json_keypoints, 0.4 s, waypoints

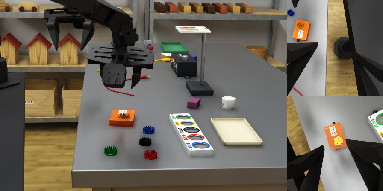R 419 -89 961, 14 51 -85, 94 -33 -4, 42. L 306 83 1025, -15 -51 -85, -94 35 -4, 66. Camera 206 -1199 1263, 22 93 -28, 97 -23 2
{"right": {"points": [402.0, -150.2, 1062.5, 389.8, -79.1, 961.7, 448.5, -99.4, 959.3]}, "left": {"points": [324.3, 144.5, 1126.7, 266.0, 98.2, 1023.2, 346.7, 68.4, 1026.9]}}

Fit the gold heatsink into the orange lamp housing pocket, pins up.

{"right": {"points": [389.9, -195.1, 1076.3, 385.2, -102.5, 994.1, 444.0, -122.2, 991.9]}, "left": {"points": [324.3, 144.5, 1126.6, 266.0, 98.2, 1023.1, 346.6, 68.5, 1026.8]}}
